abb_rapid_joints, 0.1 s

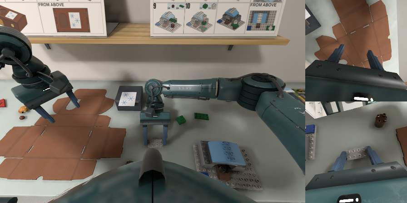R joints 80 14 -99 86 -62 91 -111, 318 -10 17, -63 -1 -77, -2 100 1, 63. L joints 94 71 -82 124 -83 99 -75, 359 292 153, 0 1 -100, -78 62 0, 71. Torso joints 305. Base. Head 0 46. Camera 110 0 454, 70 0 -72, 0 -100 0
T_ROB_R: MoveAbsJ [79.8,14.0,-98.8,86.2,-62.1,91.2,-110.9], vmax, fine, tool0;
T_ROB_R: g_MoveTo 62.5;
T_ROB_L: MoveAbsJ [94.2,71.4,-82.2,124.3,-82.6,99.4,-74.9], vmax, fine, tool0;
T_ROB_L: g_MoveTo 70.6;
Set_torso [305.2];
Set_base [0.0,0.0,0.0];
Set_head [0.0,45.8];

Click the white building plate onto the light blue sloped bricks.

T_ROB_R: MoveAbsJ [80.8,14.5,-98.1,87.4,-61.4,91.6,-109.4], vmax, fine, tool0;
T_ROB_R: g_MoveTo 52.6;
Set_base [0.0,-0.1,0.0];
